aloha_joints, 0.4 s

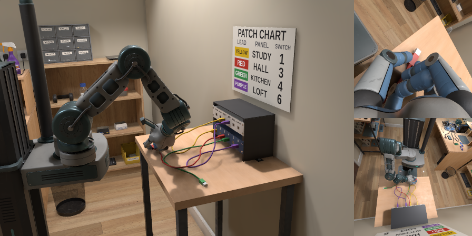R joints 79 -77 41 114 -57 32 7, 361 79 867, -27 72 -64, 93 36 0, 9, tips 0 -14 160, -15 0 129, 0 13 160, 23 0 97. Torso joints 564. Base. Camera 234 -1149 1372, 18 94 -30, 98 -20 -4
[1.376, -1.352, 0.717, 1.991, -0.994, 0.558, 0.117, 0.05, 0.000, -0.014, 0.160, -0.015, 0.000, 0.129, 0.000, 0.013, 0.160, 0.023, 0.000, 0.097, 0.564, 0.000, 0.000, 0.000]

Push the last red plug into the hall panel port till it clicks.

[1.375, -1.354, 0.720, 1.993, -0.992, 0.557, 0.116, 0.00, 0.000, 0.000, 0.150, -0.018, 0.000, 0.127, 0.000, 0.006, 0.155, 0.024, 0.000, 0.098, 0.563, 0.000, 0.000, 0.000]
